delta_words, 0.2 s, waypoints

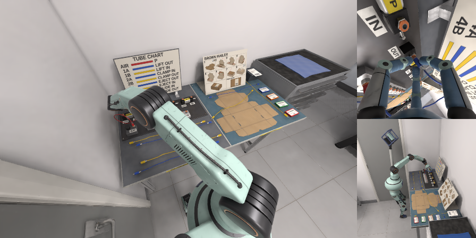R -255 630 575, 26 77 58, 33 -64 69, 17, tips 0 -17 145, 14 7 145, -14 7 145. Base. Head -20 53. Camera 709, 0 80 60, 100 0 0

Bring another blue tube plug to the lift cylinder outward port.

R right 2 up 3 away 2 tipnear 7 tipleft 3 open 12t500496501i505503501m495504501 B500500500 E502500
